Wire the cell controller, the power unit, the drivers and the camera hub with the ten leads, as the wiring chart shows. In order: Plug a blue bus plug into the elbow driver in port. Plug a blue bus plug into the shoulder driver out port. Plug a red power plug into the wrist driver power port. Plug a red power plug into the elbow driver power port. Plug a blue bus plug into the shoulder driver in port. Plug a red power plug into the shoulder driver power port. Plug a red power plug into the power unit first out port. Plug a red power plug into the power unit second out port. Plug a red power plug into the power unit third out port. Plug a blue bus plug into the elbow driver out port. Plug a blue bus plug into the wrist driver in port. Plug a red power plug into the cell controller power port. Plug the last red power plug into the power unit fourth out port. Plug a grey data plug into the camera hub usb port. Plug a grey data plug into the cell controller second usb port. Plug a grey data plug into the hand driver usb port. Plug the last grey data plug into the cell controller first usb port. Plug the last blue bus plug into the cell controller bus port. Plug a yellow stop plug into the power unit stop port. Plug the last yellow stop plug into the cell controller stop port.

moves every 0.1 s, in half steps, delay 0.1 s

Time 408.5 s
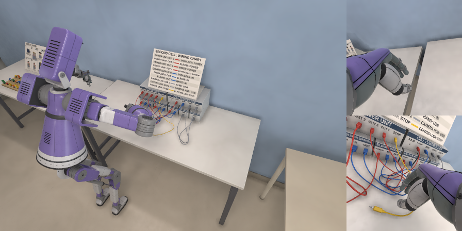C544 R444757499495599510577498564022t515528624i524566626m507565625r490541566e462680417 L318731590509600504524502403025t515473625i523433626m506433625r490460566e249692537

R491540483499494502500
R497522493
hold
hold
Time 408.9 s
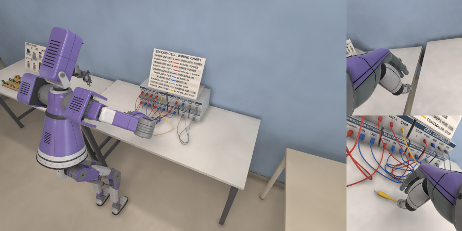C544 R442765495494599509574498567022t515528624i524566626m507565625r490541566e461682417 L318731590509600504524502403025t515473625i523433626m506433625r490460566e249692537

R500500500
R497502505
R481514521501496498500
R465528540501494498500
R466548538
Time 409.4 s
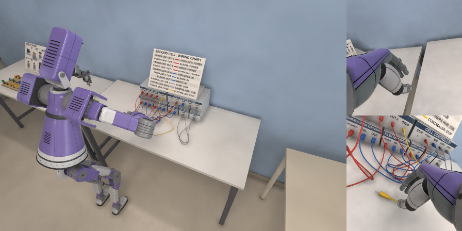C544 R439766498494599510573498568022t515528624i524566626m507565625r490541566e461688421 L318731590509600504524502403025t515473625i523433626m506433625r490460566e249692537

R475560530500498500500
R487542513
hold
hold
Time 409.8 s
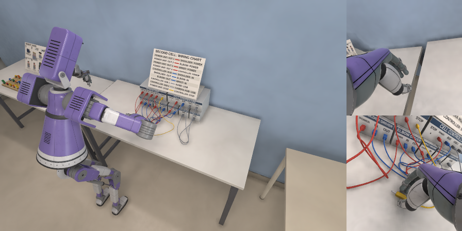C544 R435776504494599510572498569022t515528624i524566625m507565625r490541566e460696427 L318731590509600504524502403025t515473625i523433626m506433625r490460566e249692537

hold
Rt500502500i500497500m500498500
Rt500504500i500495500m500496500
Ri500495500
Rt500504500i500494500m500496500
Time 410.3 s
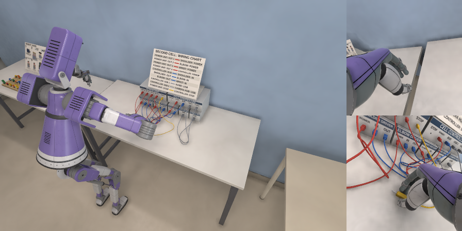C544 R435776503494599510572498569016t515531624i524561626m507562625r490541566e460696426 L318731590509600504524502403025t515473625i523433626m506433625r490460566e249692537

Rt500504500i500494500m500496501
Rt500504500i500494500m500496501
Rt500504500i500494499m500496500
Rt500499500i500499499m500495500
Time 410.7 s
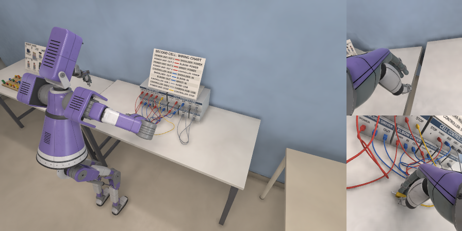C544 R435775504494599510572497569009t515533625i524556626m507558625r490541566e460696426 L318731590509600504524502403025t515473625i523433626m506433625r490460566e249692537

Rt501506498i499496499m500498499
Rt502515495i498493497m499495497r500500498
Rt503524491i498489496m499493496r500500497
Ri498489495m499491495
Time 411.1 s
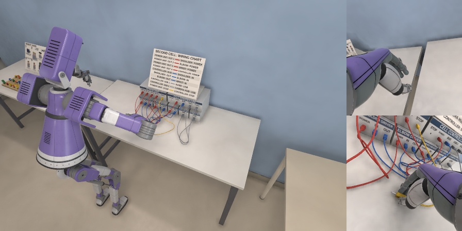C544 R435776503494599510572497569007t515534624i524555626m506557625r490541564e460696426 L318731590509600504524502403025t515473625i523433626m506433625r490460566e249692537

Rm499491496r500500497
Rr500500497
Ri497489496
Rr500500497
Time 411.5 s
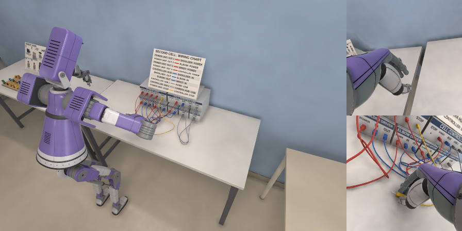C544 R435776503494599510572498569006t515534624i524555625m506557624r490541561e460696426 L318731590509600504524502403025t515473625i523433626m506433625r490460566e249692537

hold
hold
R503490499500502500500t502521492i497488495r500501498
R507476500500506500500
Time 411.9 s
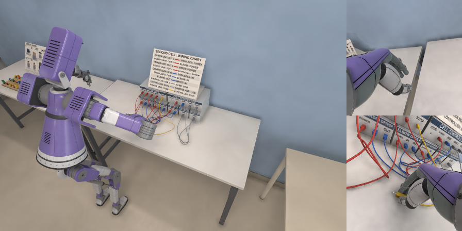C544 R435775503494599509573498569007t515535624i524555626m506557625r490541558e460696426 L318731590509600504524502403025t515473625i523433626m506433625r490460566e249692537

R516452505500518500500e507480504
R526436511500532500500r500501499e509478512
R534432518500536500500
R541434525500538500500
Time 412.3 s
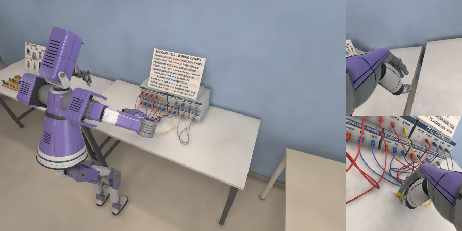C544 R440763505496599511584498554006t514535624i524555626m506557625r490542557e462691428 L318731590509600504524502403025t515473625i523433626m506433625r490460566e249692537

R548440529500538500500
R554444534498538499500
R559448538498538499500
R560454540500538500500
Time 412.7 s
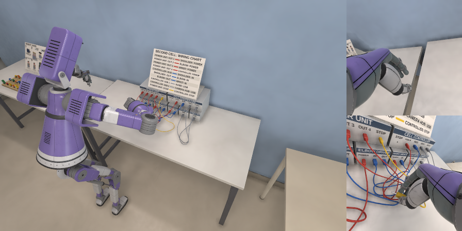C544 R451751512499599511596498528006t514535624i524555626m506557625r490542556e463691434 L318731590509600504524502403025t515473625i523433626m506433625r490460566e249692537

R562460541500538500500
R562464544500538500500
R560472543500538500500
R559480542498538499500e496508558
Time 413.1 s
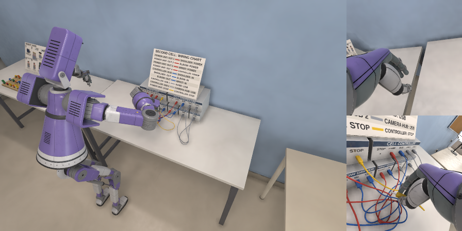C544 R465743521501599511600499500006t514535624i524555626m506557625r490542556e463693444 L318731590509600504524502403025t515473625i523433626m506433625r490460566e249692537

R555490540499538497500e494506561
R551498540501538498500
R542508535501538498500
R535518530501536498500
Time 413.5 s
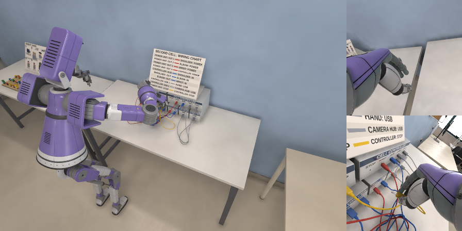C544 R475743529504599510596499472006t514535624i524555626m506557625r490542556e461695457 L318731590509600504524502403025t515473625i523433626m506433625r490460566e249693537

R525526524501528498500
R517530519500520500500
R508520510
R501508503501504498500
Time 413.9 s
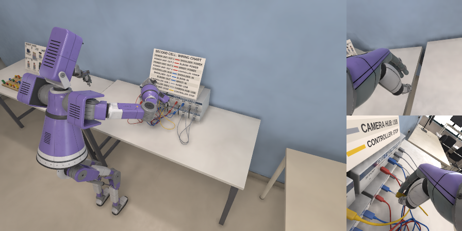C544 R479748533505599509590499457006t514535624i524555626m506557625r490542556e457698465 L318731590509600504524502403025t515473625i523433626m506433625r490460566e249693537

hold
R500500500
hold
R502500504
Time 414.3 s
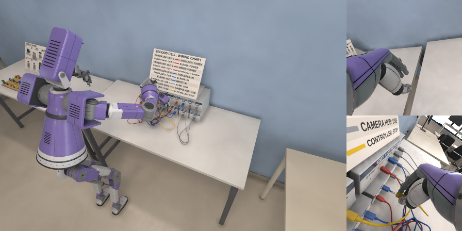C544 R479748533506599509590498457006t514535624i524555626m506557625r490542556e457698465 L318731590509600504524502403025t515473625i523433626m506433625r490460566e249693537

R513500524500504500500
R526498546501508503500
R528498551501508503500
R522498541500506500500
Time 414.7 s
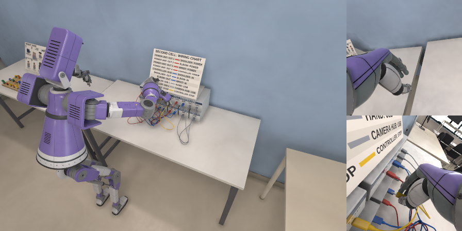C544 R484748541505599509588500453006t514535624i524555626m506557625r490542556e454697473 L318731590509600504524502403025t515473625i523433626m506433625r490460566e249693537

R517498531
R512498523
R508500518
R507500516
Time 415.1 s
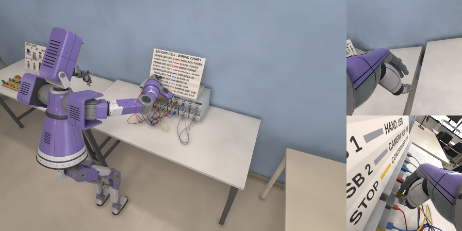C544 R486748546505599509588500452006t514535624i524555626m506557625r490542556e451697480 L318731590509600504524502403025t515473625i523433626m506433625r490460566e249693537

R506500510
hold
hold
R503500507t504525490i497486494m500489495r500501499
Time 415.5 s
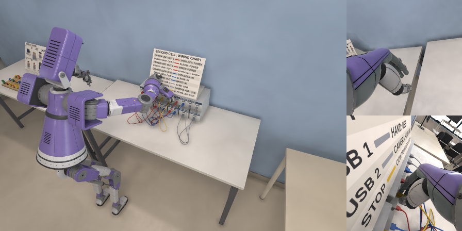C544 R487748548506599509588499452006t514535624i523555625m506557625r490542556e450696481 L318731590509600504524502403025t515473625i523433626m506433625r490460566e249693537

R506500510t505531486i496483492m500487493
R503500514502500501500m500486493
R503500514t506532485i498482492
R503498514
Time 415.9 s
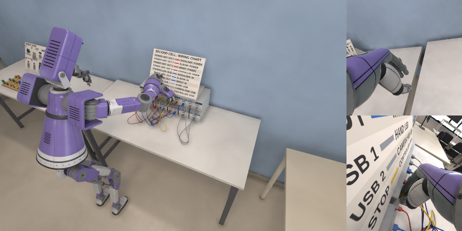C544 R488748549505599509587500451006t511535624i521555625m508557625r490543556e449696483 L318731590509600504524502403025t515473625i523433626m506433625r490460566e249693537

R502498515
R500498519
R498498522t509533485
R497498521t508533485i492487494m497486493
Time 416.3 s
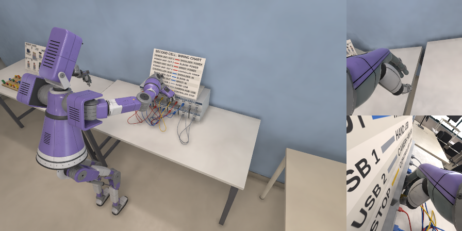C544 R488748549505600508587500450005t511535624i528552625m508556624r490543556e448696485 L318731589509600504523502403025t515473625i523433626m506433625r490460566e249693537

R496498523
R494498522
R493500519t510531486i495483492
R494500518
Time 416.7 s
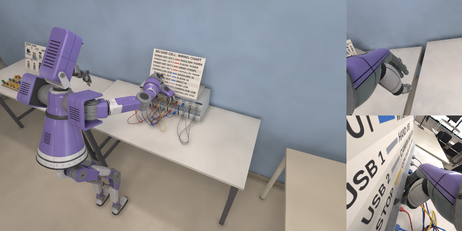C544 R488748551506599509587499450005t509536623i523556626m507557625r490543556e447695485 L318731589509600504524502403025t515473625i523433626m506433625r490460566e249692537

hold
hold
Ri499480491m498485492
hold
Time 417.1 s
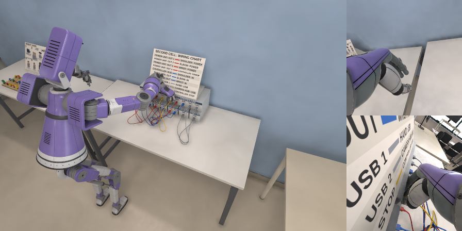C544 R488748551506599509587499451005t508536623i520556626m507557625r490543556e447695486 L318731589509600504524502403025t515473625i523433626m506433625r490460566e249693537

R496496514
R499494513i502478490
R504492512e498486511
R507492511
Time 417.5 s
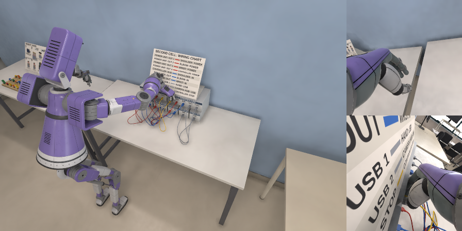C544 R488747551505600509587500451005t507536623i520556626m507557625r490543556e447694486 L318731589509600504524502403025t515473625i523433626m506433625r490460566e249692537

R512494512t511530487i499480491m498484492
R514498511t512531485i499482492m498485492
R515500514
R515502518
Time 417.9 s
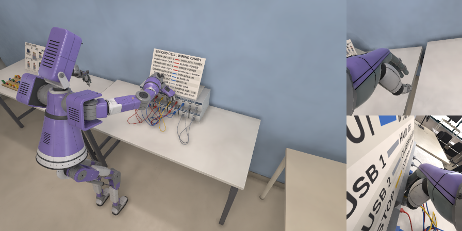C544 R489748551505600509587500451005t507533624i523551625m505554624r490543556e447694486 L318731589509599504524502403025t515473625i523433626m506433625r490460566e249692537

R509506520
R505508519
R499508521
R495508525
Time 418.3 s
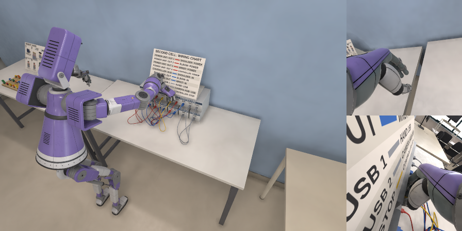C544 R489748551506599509587500450005t506533623i522552625m505554624r490543556e447694487 L318731589509599504524502403025t515473625i523433626m506433625r490460566e249692537

R492504525
R491500527
R495498525
R501498522
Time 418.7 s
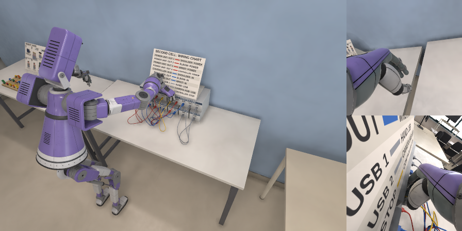C544 R489748551506599508586499450005t507535623i522554625m505556624r490543556e446694487 L318731589509600504523502403025t515473625i523433626m506433625r490460566e249692537

hold
hold
hold
R498500508
R497500498
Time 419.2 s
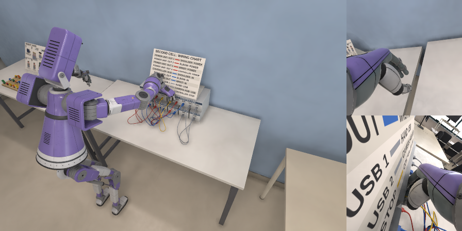C544 R489748551506599509587500450005t508535623i522554625m505556624r490543556e447695486 L318731589509600504524502403025t515473625i523433626m506433625r490460566e249692537

R495502492
R494500490
R493500491
Rt507533485m500487493
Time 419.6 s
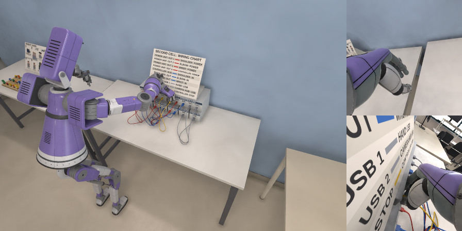C544 R488748550506599510588500452006t511534623i524554626m506556624r490543556e449695483 L318731590509600504524502403025t515473625i523433626m506433625r490460566e249692537

hold
hold
hold
R498498499500500500500
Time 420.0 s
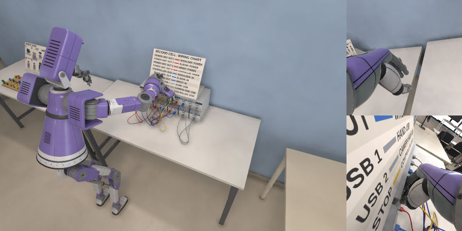C544 R488748550506599510588500452005t511535623i524555626m508556624r490543556e449695483 L318731590509600504524502403025t515473625i523433626m506433625r490460566e249692537

hold
Rt505532486
hold
R500500500500500500500
hold
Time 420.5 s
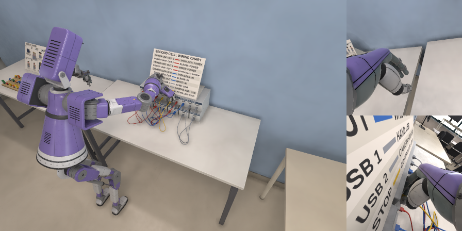C544 R488748550506599511587500451005t511535624i524555626m508556625r490543556e449695483 L319731590509600504524502403025t515473625i523433626m506433625r490460566e249692537

hold
hold
R500500500
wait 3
Rt504526489i497487494m497488494
Rt502510497i499495498m499496498
Rt500499500i500501500m501500500
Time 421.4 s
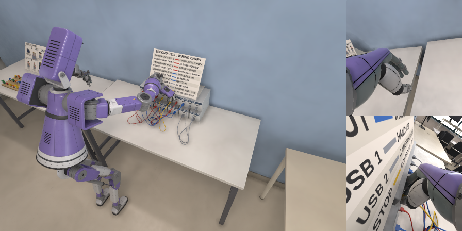C544 R488748550506599511587500451006t510535623i523555626m507556625r490543556e449695483 L318731590509600504524502403025t515473625i523433626m506433625r490460566e249692537

Ri500501500m501501500
Rt500498500i500501500m501502500
Rt500498500i500502500m500502500
Rt501496500i500506500m500505500r500499501
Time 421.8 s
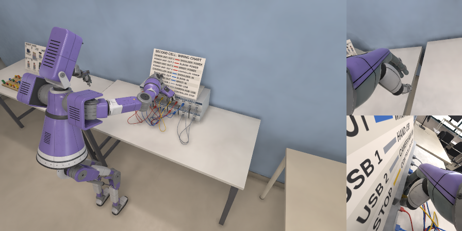C544 R488748550506599511587500452011t510532624i524557626m509559625r490543556e449695483 L318731590509600504524502403025t515473625i523433626m506433625r490460566e249692537

Rt503497500i500507499m499504500r500498505
Rt504499500i500505499r500497506
Rt503501500i500502500m498501500r500498507
Rt502501500r500499506
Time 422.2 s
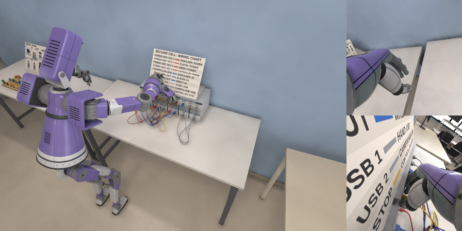C544 R488748550506599511587500452018t513530624i524563625m507563625r490540562e449695483 L318731590509600504524502403025t515473625i523433626m506433625r490460566e249692537

R495500492i500499500
R491502483497500501500i500499500
R495502485r500500501
hold
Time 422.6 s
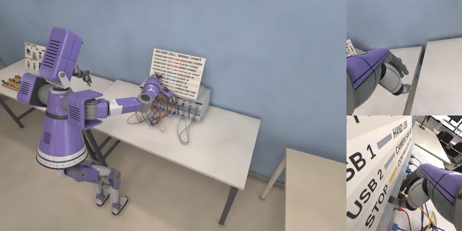C544 R487748548506599510587500452018t514530624i524563625m506563625r490540566e450696481 L318731590509600504524502403025t515473625i523433626m506433625r490460566e249692537

hold
hold
Rt501504500i500495500m500496500
hold
Ri500495500m500496501
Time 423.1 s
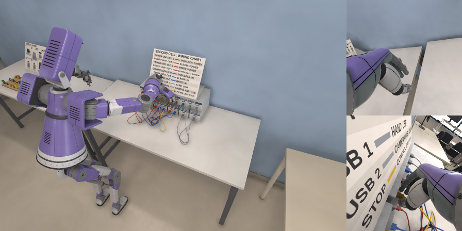C544 R487748548505599509587500452013t515532624i524559626m506560625r490540566e450696481 L318731590509600504524502403025t515473625i523433626m506433625r490460566e249692537

Rt500498500i500494500m500496500
R500500500i500495500m500495500
Rm500494500
Ri500500499m500495500
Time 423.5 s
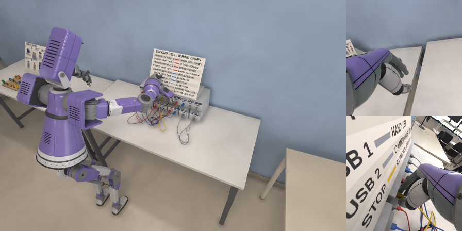C544 R487748548505599509587500451010t514530624i524555626m506555626r490540566e450696481 L318731590509600504524502403025t515473625i523433626m506433625r490460566e249692537

Rt501503500i499497499m500499499
Rt501512497i498493498m500496497r500500498
Rt502519494i498489496m499493495r500500497
Rt502519494i498489496m499492496
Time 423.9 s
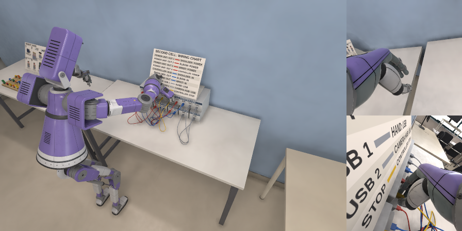C544 R487748548505599509587500451006t515532624i524554626m506553625r490540564e450696481 L318731590509600504524502403025t515473625i523433626m506433625r490460566e249692537

Rt502520493i497488495m499491496r500500497
R499500502t503525490i496486494m499489495r500500497
R500500504i496485494
R500500507t503523492i497486495m500490495r500500497
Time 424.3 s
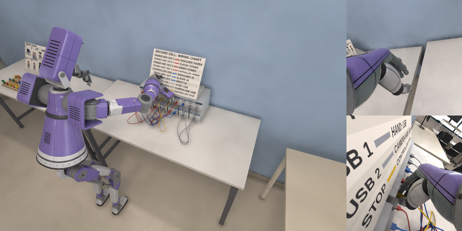C544 R487748548505599509587500451005t514533624i524554626m504552624r490540561e450696481 L318731590509600504524502403025t515473625i523433626m506433625r490460566e249692537

R501498510t503525491i496485494m501489494
R501498514t504528489i495483493m501488494r500501497
R501498517t504532486i495481492m499485492
R500498519t504533485i497479491m498484491r500501498
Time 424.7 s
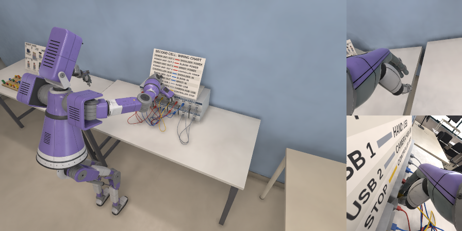C544 R487748548505600508587499451005t516534624i520554626m508553625r490541558e449696483 L318731589509600504523502403025t515473625i523433626m506433625r490460566e249692537

R499496521i499479491r500501499
R498498520t504533485m498483491r500501499
R497498521
hold
